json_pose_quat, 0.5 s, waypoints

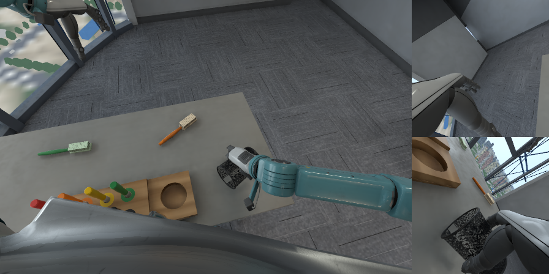R 370 -60 39, 16 -15 -98, 66 75 0, 79, tips 15 1 125, 21 95 126, 4 94 126. L 559 410 308, 14 -3 -99, -98 17 -14, 96, tips 15 12 123, 21 -106 124, 4 -106 125. Base. Head 10 60. Camera 128 12 616, 50 9 -86, 18 -98 0
{"right": {"position": [0.370, -0.060, 0.039], "rotation": [0.103, 0.352, 0.929, -0.039], "gripper": 0.079, "thumb": [0.015, 0.001, 0.125], "index": [0.021, 0.095, 0.126], "middle": [0.004, 0.094, 0.126]}, "left": {"position": [0.559, 0.410, 0.308], "rotation": [0.044, -0.642, 0.764, -0.055], "gripper": 0.096, "thumb": [0.015, 0.012, 0.123], "index": [0.021, -0.106, 0.124], "middle": [0.004, -0.106, 0.125]}, "base": [0.000, 0.000, 0.000], "head": [0.178, 1.040]}

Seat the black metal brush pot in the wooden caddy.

{"right": {"gripper": 0.059, "thumb": [0.016, 0.019, 0.125], "index": [0.020, 0.083, 0.126], "middle": [0.004, 0.087, 0.125]}}
